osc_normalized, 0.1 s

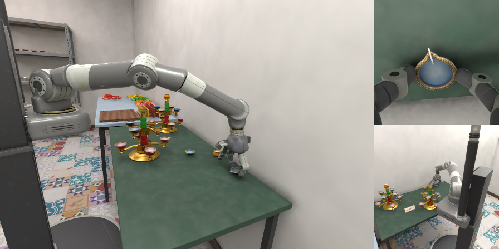R 660 -493 31, 13 -4 -99, 43 90 3, 49, tips 0 -38 176, 30 113 167, 0 34 178, -30 114 166. Base. Camera -24 -896 455, 64 71 -28, 75 -66 5

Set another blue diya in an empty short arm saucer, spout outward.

[-0.015, 0.052, 0.057, 0.000, 0.000, -0.049, 0.55, 0.000, 0.000, 0.000, 0.000, -0.006, 0.003, 0.000, 0.000, 0.000, 0.000, 0.000, 0.000, 0.000, 0.000, 0.000]
